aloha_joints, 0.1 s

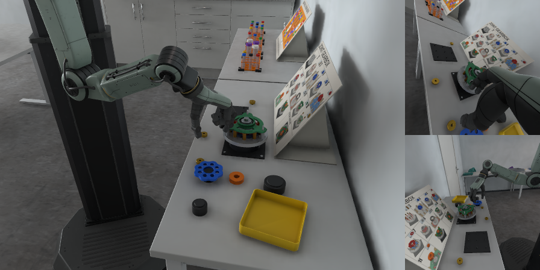R joints -47 1 113 30 -92 -50, 286 386 113, 1 -1 -100, -24 97 -1, 69, tips 20 13 148, 31 101 149, 8 100 150, -13 48 79. Torso joints 730. Base. Camera 1046 167 603, -81 20 -54, 25 97 -2
[-0.823, 0.018, 1.974, 0.518, -1.598, -0.869, 0.60, 0.020, 0.013, 0.148, 0.031, 0.101, 0.149, 0.008, 0.100, 0.150, -0.013, 0.048, 0.079, 0.730, 0.000, 0.000, 0.000]

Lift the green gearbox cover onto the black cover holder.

[-0.959, 0.052, 2.015, 0.385, -1.534, -0.575, 0.77, 0.020, 0.001, 0.148, 0.031, 0.112, 0.149, 0.008, 0.111, 0.150, -0.013, 0.048, 0.080, 0.730, 0.000, 0.000, 0.000]
